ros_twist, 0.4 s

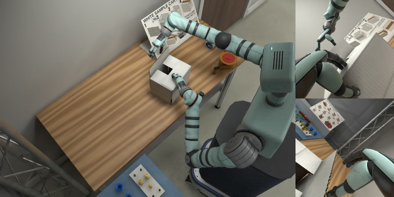R 657 -100 252, 6 37 -93, 16 91 38, 67, tips 13 -4 105, 17 75 105, 4 76 105. L 490 -51 164, 48 -29 -83, -71 43 -56, 56, tips 13 -5 105, 18 -73 105, 3 -74 105. Base. Camera 148 694 1419, 29 -40 -87, -84 -54 -4

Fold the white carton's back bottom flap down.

right_twist: {linear: {x: -0.051, y: 0.003, z: -0.027}, angular: {x: 0.00, y: 0.00, z: 0.00}}
right_gripper: {position: 0.053}
right_thumb: {thumb_x: 0.000, thumb_y: 0.010, thumb_z: 0.000}
right_index: {index_x: 0.000, index_y: -0.016, index_z: 0.000}
right_middle: {middle_x: 0.000, middle_y: -0.015, middle_z: 0.000}
left_twist: {linear: {x: 0.000, y: 0.000, z: 0.000}, angular: {x: 0.00, y: 0.00, z: 0.00}}
left_gripper: {position: 0.041}
left_thumb: {thumb_x: 0.000, thumb_y: 0.000, thumb_z: 0.000}
left_index: {index_x: -0.001, index_y: -0.003, index_z: -0.001}
left_middle: {middle_x: 0.000, middle_y: 0.003, middle_z: 0.000}
cmd_vel: {linear: {x: 0.000, y: 0.000}, angular: {z: 0.000}}
